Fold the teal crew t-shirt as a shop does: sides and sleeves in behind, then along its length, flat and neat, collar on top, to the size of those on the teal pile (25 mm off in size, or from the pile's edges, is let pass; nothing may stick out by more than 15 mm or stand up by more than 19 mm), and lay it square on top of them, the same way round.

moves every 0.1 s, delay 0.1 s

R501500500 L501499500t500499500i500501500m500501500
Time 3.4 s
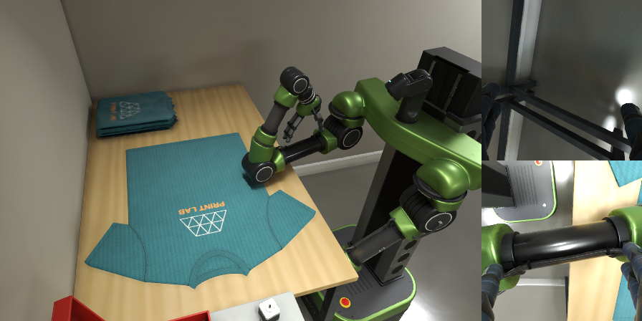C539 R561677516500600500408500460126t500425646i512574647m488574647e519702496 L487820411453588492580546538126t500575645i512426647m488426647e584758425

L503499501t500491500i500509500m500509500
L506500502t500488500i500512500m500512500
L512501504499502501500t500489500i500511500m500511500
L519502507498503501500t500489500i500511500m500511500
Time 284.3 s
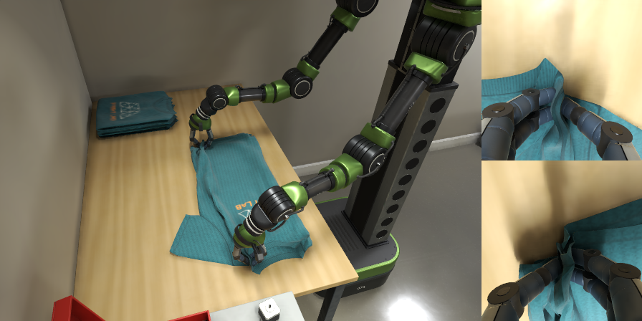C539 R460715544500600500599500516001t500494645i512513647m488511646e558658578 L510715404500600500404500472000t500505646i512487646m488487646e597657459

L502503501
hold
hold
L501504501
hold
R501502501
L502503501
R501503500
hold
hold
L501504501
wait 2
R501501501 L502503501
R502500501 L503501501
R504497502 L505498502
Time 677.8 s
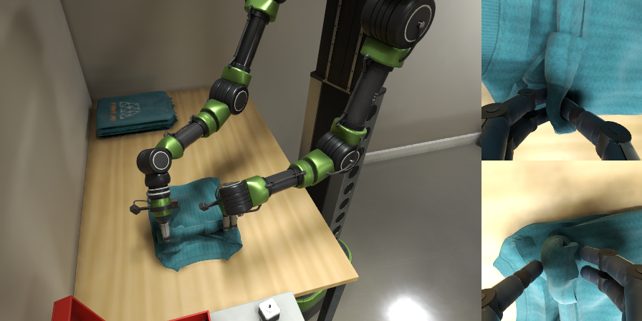C539 R447702420497600504470496595040t500471645i512528647m488528646e492634505 L492705433494598517471482594001t500503645i512483646m488486646e574648453

R501483505497500500500
R501486508497500500500
R501490518
R501492529499500501500
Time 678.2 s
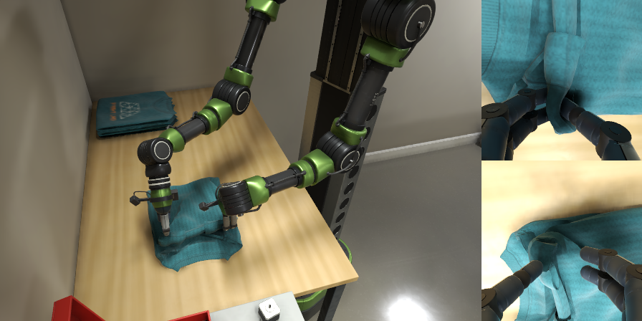C539 R447697422496600499470500595040t500471645i512528647m488528646e494637509 L492705433494598517471482594001t500503645i512483646m488486646e574648453

R502494542
R504494551 L501499501
R506495557
R509496557500500501500
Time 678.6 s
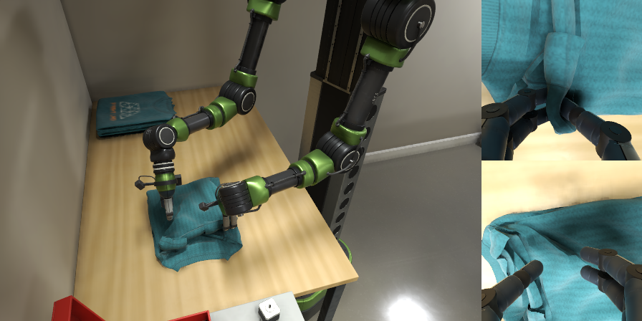C539 R448694436495600498470500596040t500471645i512528647m488528646e499643519 L492705433494598517471482594001t500503645i512483646m488486646e574648453

R512498552
R516499544
R522500537
R526501533
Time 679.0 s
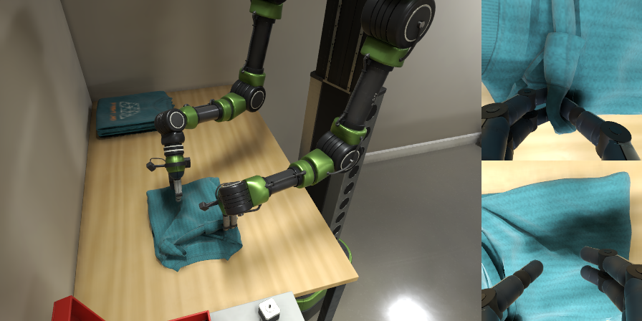C539 R453694455494600498470500596040t500471645i512528647m488528646e510649536 L492705433494598517471482594001t500503645i512484646m488486646e574648452

R532502531501500499500
R535503530
R536504529
R535505527
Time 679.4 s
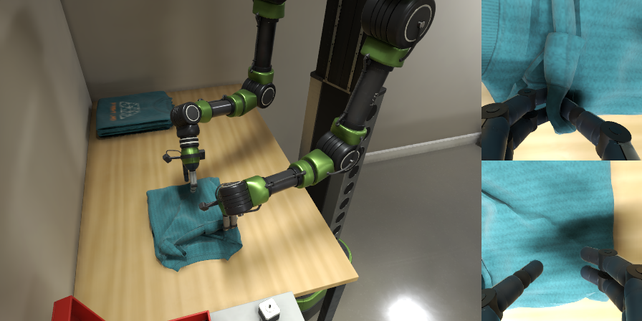C539 R464695466495600499470500596040t500471645i512528647m488528646e520651547 L492705433494598517471482594001t500503645i512484646m488486646e574648452

R531506523
R526506519501500499500
R518507513
R511507508
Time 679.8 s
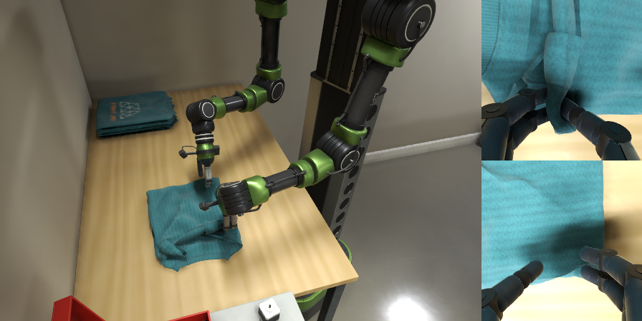C539 R473697473495600499470500596040t500471645i512528647m488528646e527651554 L492705433494598517471482594001t500503645i512484646m488486646e574648452

R506509505500500499500
R504511504500500498500
R503513503
R502515502
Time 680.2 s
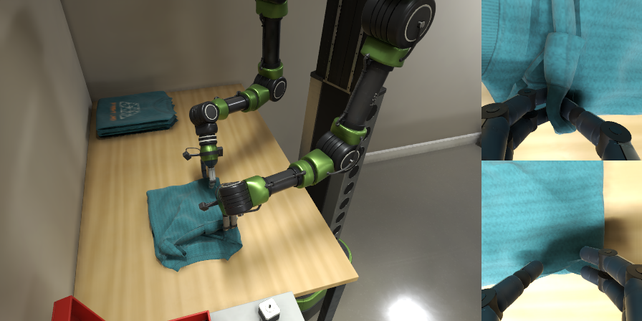C539 R475701475497600499470500596040t500471645i512528647m488528646e529650556 L492705433494598517471482594001t500503645i512484646m488486646e574648452

R502517501500500499500
R502518501
R501518501500500499500
R501518501
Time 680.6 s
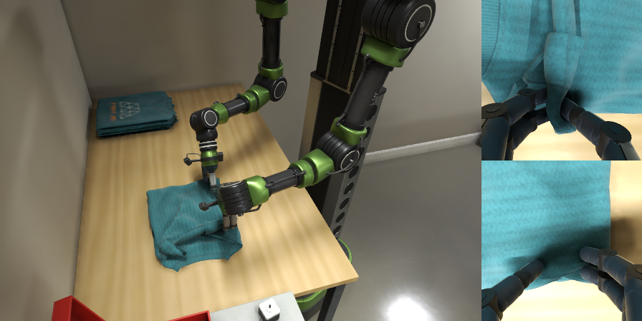C539 R476706475498600500470500596040t500471645i512528647m488528646e529650556 L492705433494598517471482594001t500503645i512484646m488486646e574648452

R501516501
R501513501500500500500
R501510501
R501507501
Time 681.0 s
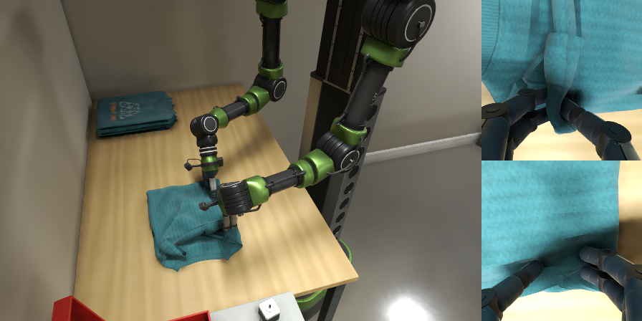C539 R476712475499600500470500596040t500471645i512528646m488528646e529650556 L492705433494598517471482594001t500503645i512484646m488486646e574648452

hold
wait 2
R501503501500500499500m500501501
Ri500500501
hold
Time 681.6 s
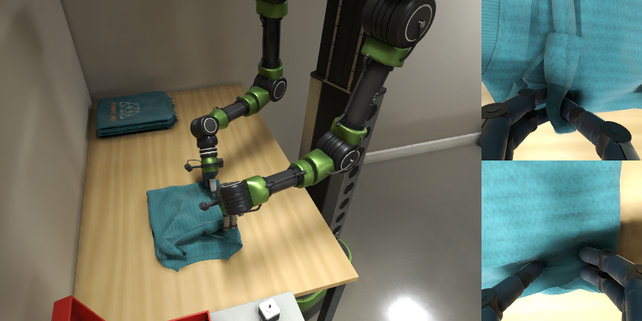C539 R476713475499600500471500596040t500471645i512528646m488528646e529650556 L492705433494598517471482594001t500503645i512484646m488486646e574648452

hold
R501501501
R501500501
R501497501
R501494501
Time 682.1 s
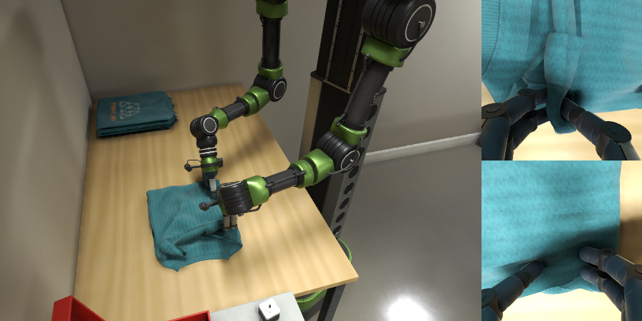C539 R476712475499600500471500596040t500471645i512528647m488528647e529650556 L492705433494598517471482594001t500503645i512484646m488486646e574648452

R501490501500499499500
R501487500
R501485499
R501486498
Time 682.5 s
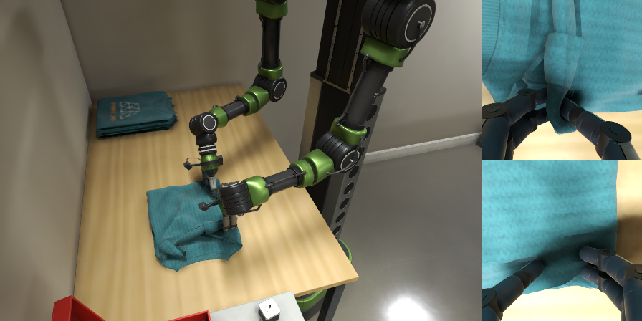C539 R476709475500600500470500595040t500471645i512528647m488528647e529650556 L492705433494598517471482594001t500503645i512484646m488486646e574648452

R499486495
R497488491m500500499
R496492487
R496497485
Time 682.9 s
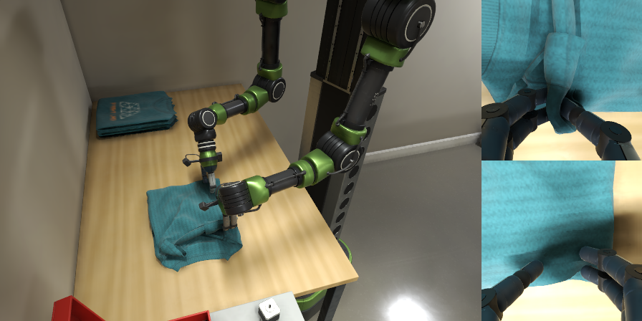C539 R475704473500600500470500595040t500471645i512528647m488528647e527651554 L492705433494598517471482594001t500503645i512484646m488486646e574648452

R496504486
R497510488
R499513493
R501514497500500500500
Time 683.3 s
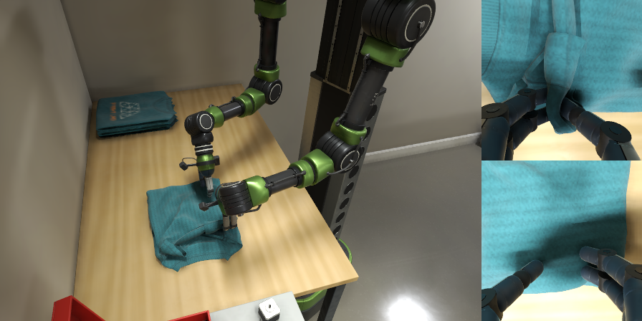C539 R474705468501600500470500595040t500471645i512528647m488528646e524651551 L492705433494598517471482594001t500503645i512484646m488486646e574648452

R501514499
R501514500
R501513500
R501511500
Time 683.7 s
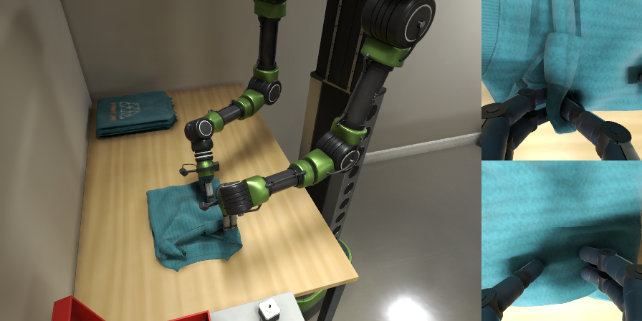C539 R474711467501600500470500595040t500471645i512528647m488528646e523651550 L492705433494598517471482594001t500503645i512484646m488486646e574648452

R501508500
R500506500i500500499m500500501
hold
Ri500501500
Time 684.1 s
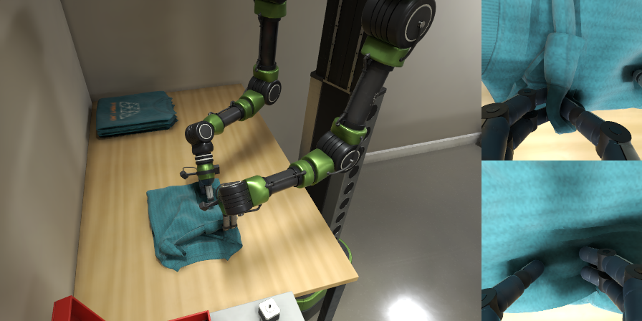C539 R474713467501600500470500595039t500472645i512527647m488528646e523651550 L492705433494598517471482594001t500503645i512484646m488486646e574648452

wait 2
Rt500498501
hold
R501502502
R501499502
R501493502t500498501m500499501
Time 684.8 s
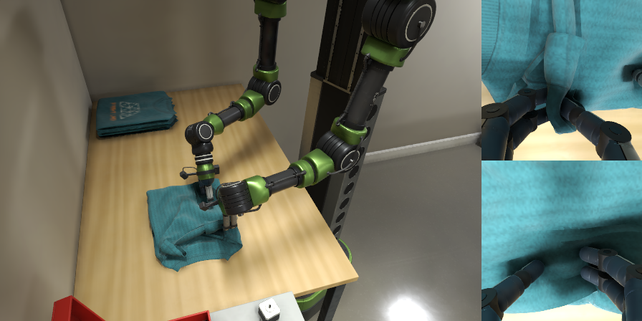C539 R474713467501600500470500595039t500472645i512528646m488528646e523651550 L492705433494598517471482594001t500503645i512484646m488486646e574648452

R501485502t500498501m500500501
R500477503500500501500
R499471504
R494469509499500502500t500501499
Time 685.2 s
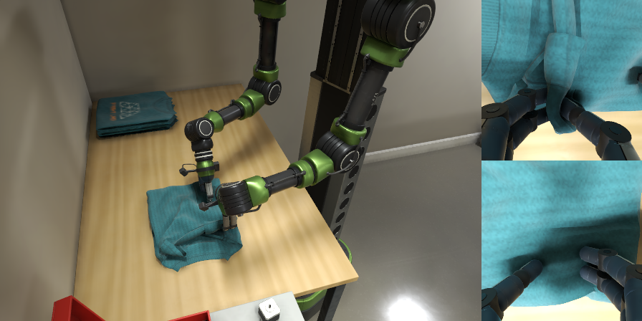C539 R473707467500600500470500595041t500470646i512528647m488528647e524651550 L492705433494598517471482594001t500503645i512484646m488486646e574648452

R487470515499500503500m500500499
R478473523499500504500
R470476529499500505500
R466479533499500505500
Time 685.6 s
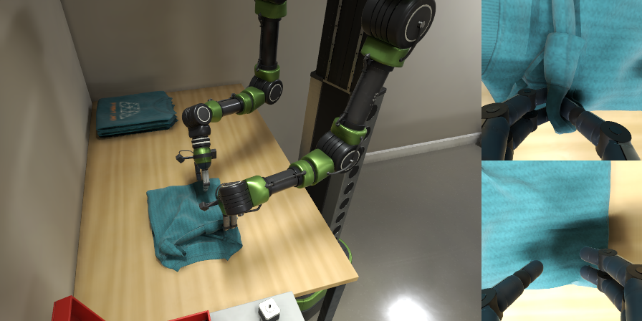C539 R468697473496600499470500595040t500471645i512528647m488527647e525651552 L492705433494598517471482594001t500503645i512484646m488486646e574648452

R466482534499500505500
R468485534499500505500
R470486534499500505500
R472488533499500505500
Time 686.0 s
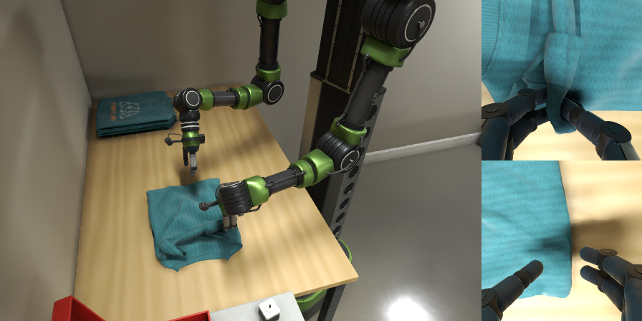C539 R456691485491599496470501595040t500471645i512528647m488527646e526651551 L492705433494598517471482594001t500503645i512484646m488486646e574648452

R473490532500500505500
R476493529500500504500
R481495524500500503500
R486497519
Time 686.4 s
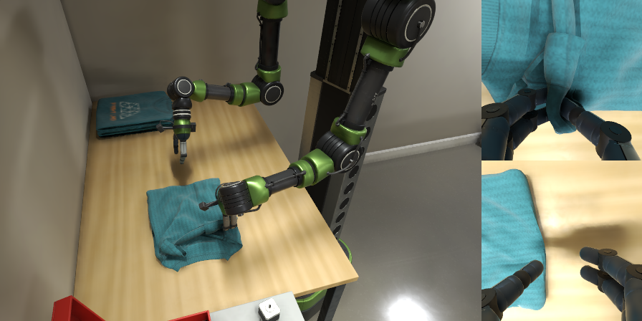C539 R447688494486599495469500595040t500471645i512528647m488527646e526651551 L492705433494598517471482594001t500503645i512484646m488486646e574648452

R491498513500500502500
R495499508
hold
hold
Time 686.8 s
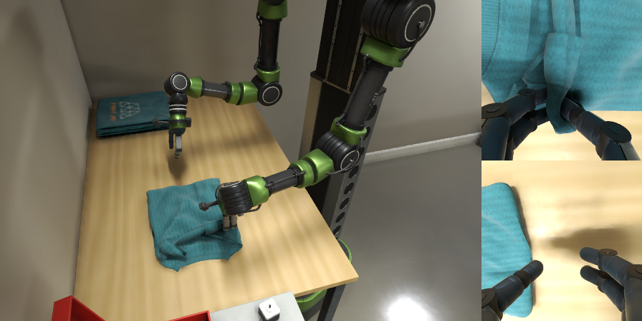C539 R442687500484599495469500595040t500471645i512528647m488527646e525651550 L492705433494598517471482594001t500503645i512484646m488486646e574648452

hold
R501499500
hold
R501499499t500492500i500508500m500508500 Lt500475481i500522490m500522490
R501499497 Lt500497494i500507497m500505497
R501500492 L501499500499500499500t500524500i500488500m500486500
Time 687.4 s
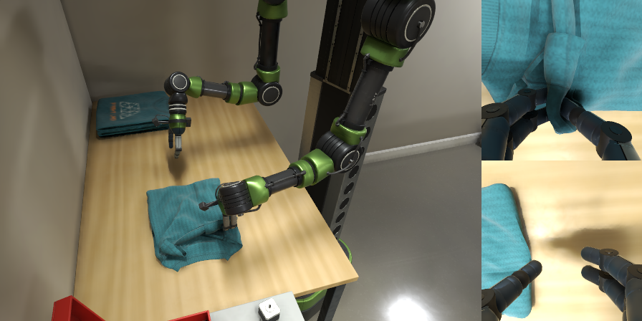C539 R442687500484599495470500595047t500467645i512531647m488531646e525651550 L492705433494598517471482594001t500503645i512484646m488486646e574648452

R501500486500500499500 Lt500533501i500480501m500478501
R501500479i500501500 Lt500534501i500477501m500476501
R500500472500500499500 L501500501499500500500t500518501i500487501m500487501
R501500466501501498500 L501500501498499499500t500505500i500496500
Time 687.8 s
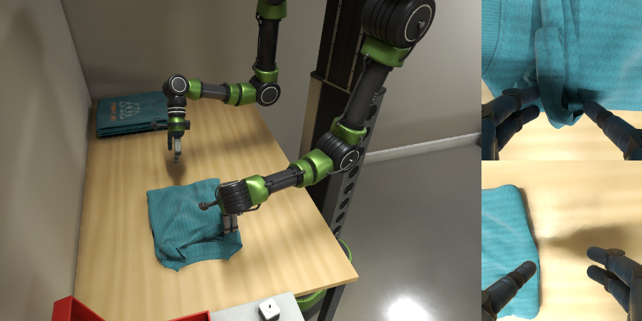C539 R442688493485599495470500595055t500463645i512536647m488535646e522651549 L492705433495599515471484594057t500538645i512464646m488464646e574648452

R502501461 L501500501497499499500
R502501459500500498500 Lt500498500i500501500m500501500
R502503458500500498500 L501499501498500499500m500501500
R503503459500500498500 L501499501498500499500
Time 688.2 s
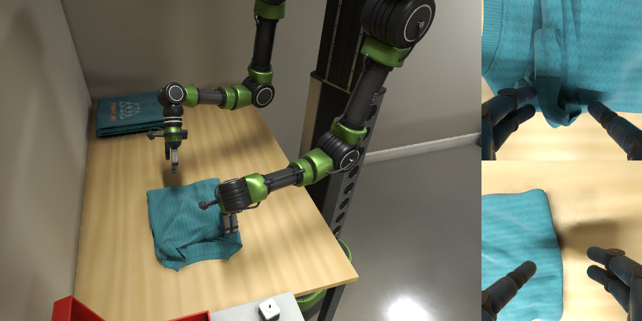C539 R443688481487599497470499595055t500463645i512536647m488535646e517650545 L492705433496599513470487594056t500537645i512464646m488464647e574648453

R503504459500500498500 L501499501497500499500
R504504459500500498500 L501499500497500500500
R504504459500500498500 L501499500497500500500
R505504460500500498500
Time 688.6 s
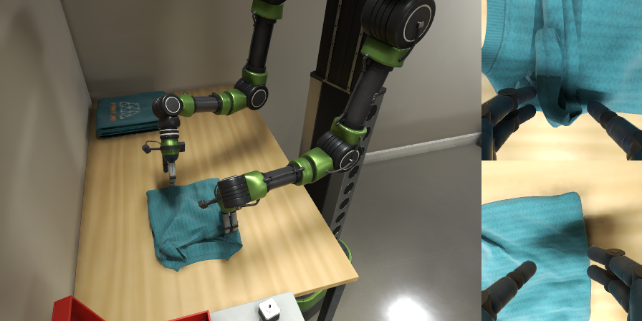C539 R443690466490599498470499595055t500463645i512536647m488535646e510649539 L492705433497599510469490595055t500537645i512464646m488464647e574648453

R504505460500500498500 L501499501498500499500
R505506460499500497500 L500499501498500499500
R505506460498500497500 L500499501497500499500
R506507461496500496500 L500499501497500499500
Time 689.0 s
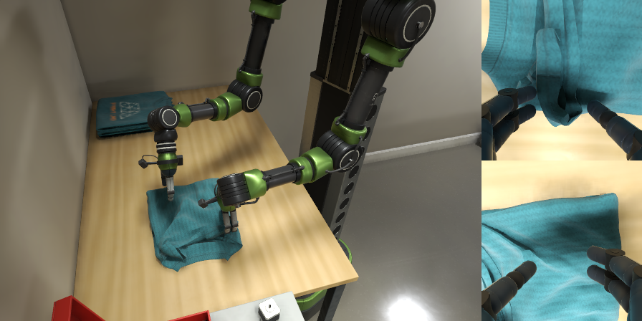C539 R445693449493600498470500595055t500463645i512536647m488535646e503647529 L492705433498600507469493595055t500537645i512464646m488464647e575648454

R506508462495500496500 L501499501497500499500
R506510462494500496500
R506512462494500496500 L501498500498500500500
R507513464494500496500 L500498500497500500500
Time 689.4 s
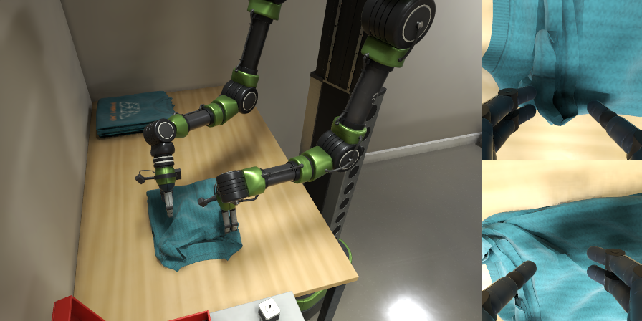C539 R447696437498600493470506595055t500463645i512536647m488535646e500644524 L492704433499600504469496595055t500537645i512464646m488464647e575648454

R507513467494500496500 L500499500497500499500
R506512471494499496500 L500499501
R505510476495499497500 L501499501498500499500
R504508482496500498500
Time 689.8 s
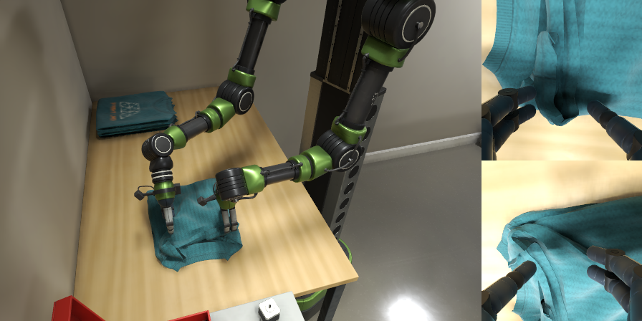C539 R449701424504599486470515594055t500463645i512536647m488535646e496641516 L492704433500600501469499595055t500537645i512464646m488464647e575649455

R503505488 L501499501
R503503494499500499500
hold
R501499499
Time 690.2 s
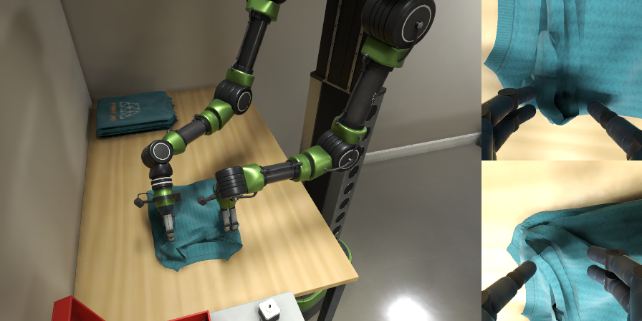C539 R450703421505599484471517594055t500463645i512536647m488535646e495640514 L492704433501600500469500595055t500537645i512464646m488464647e575649455

hold
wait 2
R501500501499500500500
L501500501499500500500
R500502501 L501500501498500500500
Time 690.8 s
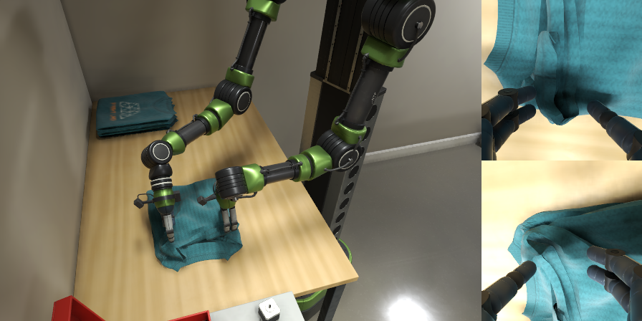C539 R450703420505598484471517594055t500463645i512536647m488535646e495639514 L492704433501600500469500595055t500537645i512464646m488464647e575649455

R500503500499500500500 L501500501496501499500
R500504499 L500500500495501499500
R500505498498500500500 L500500500494501498500
R500506496498500500500 L500500499493500498500
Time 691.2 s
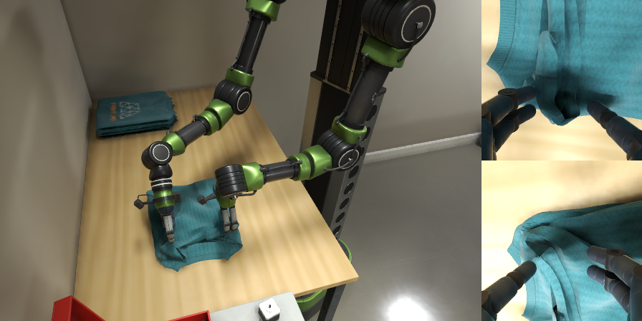C539 R450704420505598483471518594055t500463645i512536647m488535646e495639514 L492704433502600495470505595055t500537645i512464646m488464647e575649456

R501506496498500499500 L501500499492500498500
R502504494498500499500 L502501498493500499500
R502503493498500500500 L502501497494500499500
R503502491498500501500 L503501494496500500500
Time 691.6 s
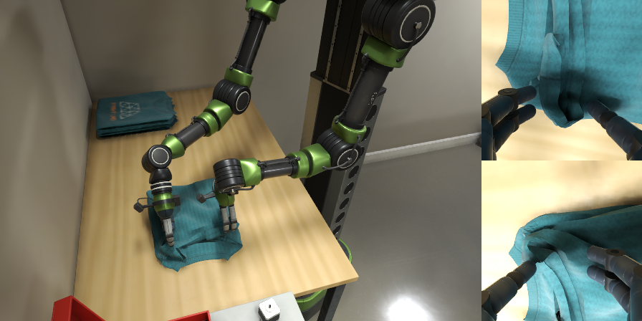C539 R450706418506598480471521593055t500463645i512536647m488535646e494638512 L492705432504599487470514595055t500537645i512464646m488464647e575649456

R503501489498500501500 L504500491497500500500
R504500486498500501500 L505501487497500500500
R504500484 L506500485
R505500483498500501500 L506501483498501501500
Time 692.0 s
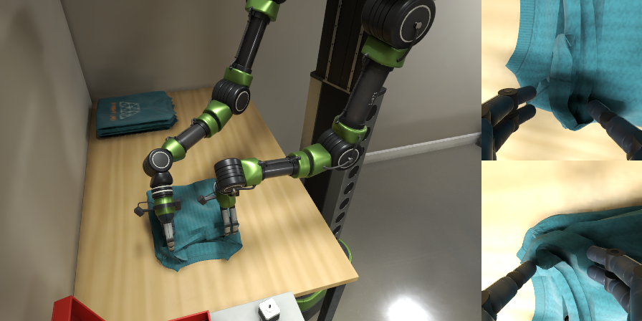C539 R451707414505597478471523593055t500463645i512536647m488535646e493637509 L493705428504598483470518594055t500537645i512464646m488464647e576649456

R506500482 L507500482498501501500
R506500482498501501500 L507500482497500501500
R506500483498501501500 L507500483
R505499483 L506501483498500501500
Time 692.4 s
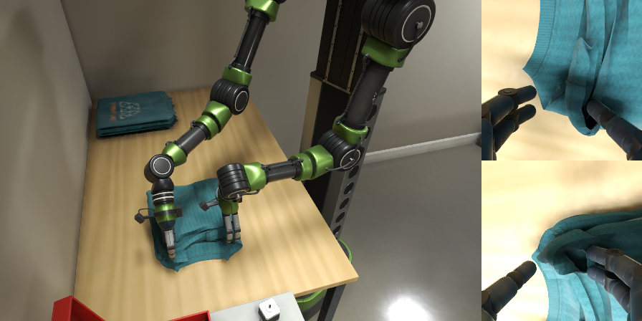C539 R452707408505597477471524593055t500463645i512536647m488535646e493635506 L495705423503598481471519594055t500537645i512464646m488464647e576649456

R505500484 L506501484
R505500484 L506501484
R505501484500500501500 L506501484
R505500484 L506502484
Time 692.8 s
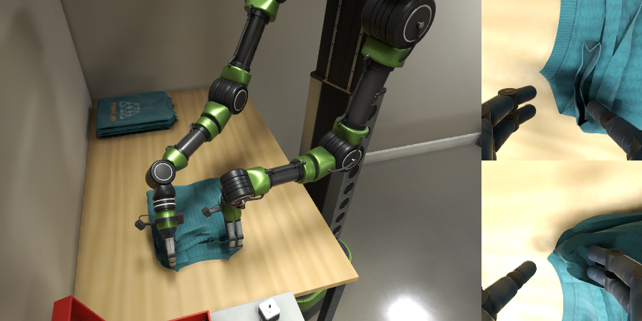C539 R454708402504597475471525593055t500463645i512536647m488535646e492631501 L497706416502598479471521593055t500537645i512464646m488464647e576649455

R505500484 L506502484
R505500485499500501500 L505501484499500501500
R505500486 L505501485
R504500489 L504501488
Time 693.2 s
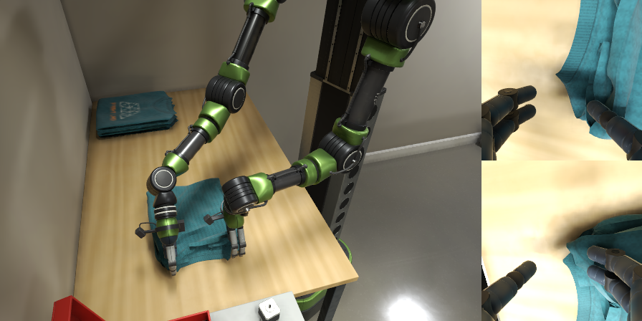C539 R455708395503597475471524592055t500463645i512536647m488535646e490625493 L499707410502598479471521593055t500537645i512464646m488464647e576649453

R503499491 L504501491
R502499495 L503500494
R502499497 L502500496
hold
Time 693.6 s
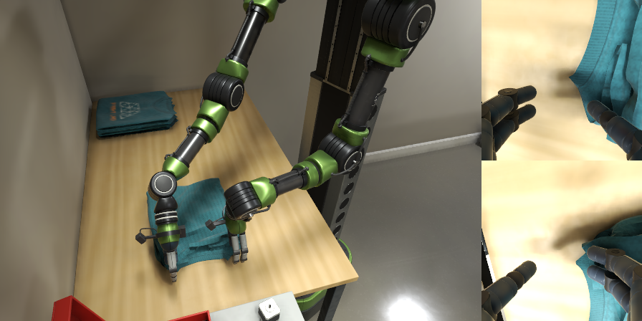C539 R456709392502597475471525592055t500463645i512536647m488535646e489621490 L500707406501598479471521593055t500537645i512464646m488464647e576648452

hold
hold
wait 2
R501498503
hold
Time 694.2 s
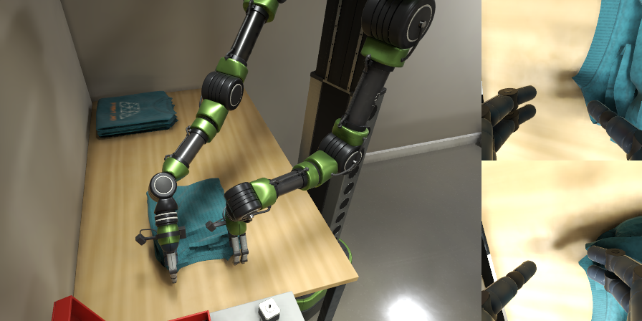C539 R456709391502597475471525592055t500463645i512536647m488535646e488620489 L500707406501598478471521593055t500537645i512464646m488464647e576648452

hold
hold
hold
R501497502t500491500i500508500m500509500 L500498501t500508500i500491500m500492500
R501495502501500501500 L500495501500501501500
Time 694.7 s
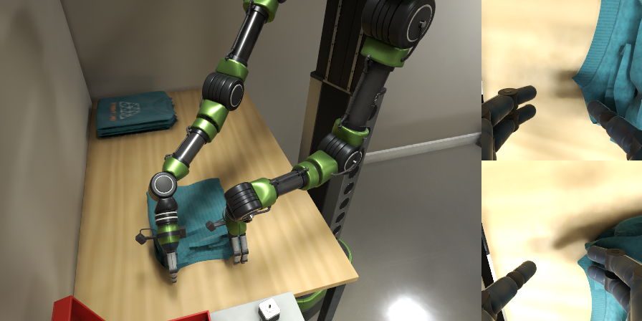C539 R456708391502597475471525592056t500463645i512536647m488535646e489621489 L500707406501598478471521593056t500537645i512464646m488464647e576648452

R501491502502500501500t500493500i500507500 L501492501501501501500t500507500i500493500
R502487501503500501500 L501489501
R502483501504500501500 L501485501502500501500m500498500
R501482501505501501500 L500482501502500502500
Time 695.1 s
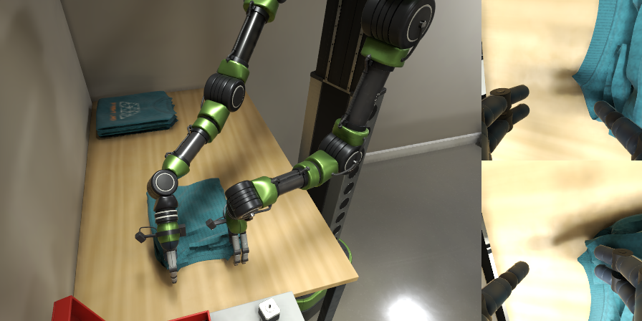C539 R457705391501598478471521593072t500455645i512544647m488544646e490623491 L500704406500598480471519594071t500545645i512456646m488457647e576648451

R500481504505500502500 L501482503503500503500
R499482507506500502500 L500483506504500503500
R497483513506500502500 L498484512505500503500
R494484518506500502500 L496484517505500503500
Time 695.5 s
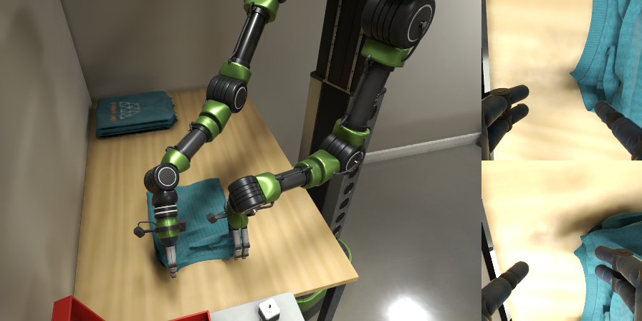C539 R456699393499599485470514594072t500455645i512544647m488544646e492625492 L500698408496599484470514594072t500545645i512456646m488456647e576648452

R492487522505500502500 L494487521505500504500
R491489524505500502500 L493490523505501504500
R492492524505500501500 L494494523505501503500
R492493522505500501500 L494496522505500502500
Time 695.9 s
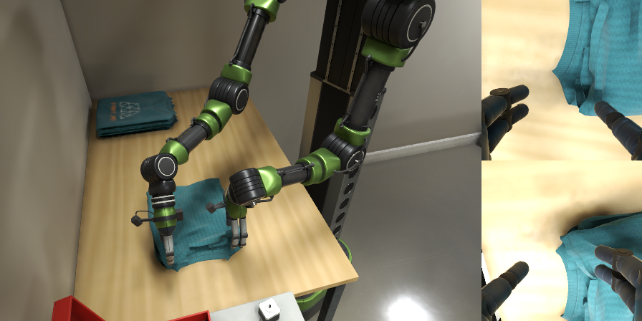C539 R453695400497599490470508595072t500455645i512544647m488544646e493628496 L498694414492599489470508595072t500545645i512456646m488456647e577649453

R492496521505500501500 L495498521504500502500
R493496519505500501500 L495498519504500501500
R494497517504500501500 L496498517503500501500
R496498514503500501500 L496498514503500501500
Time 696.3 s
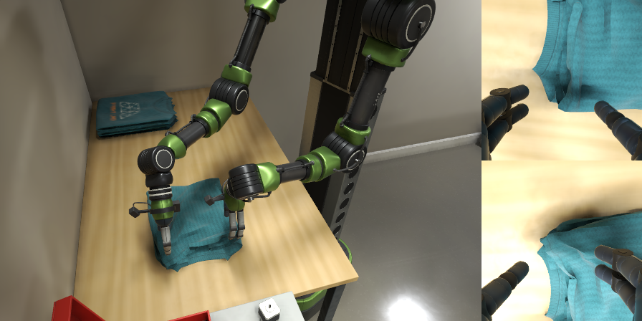C539 R450694407496600496470502595072t500455645i512544647m488544646e493631500 L496694421491599495470503596072t500545645i512456646m488456647e578649454

R497499510 L497499510
R498499507 L498500507
hold
hold
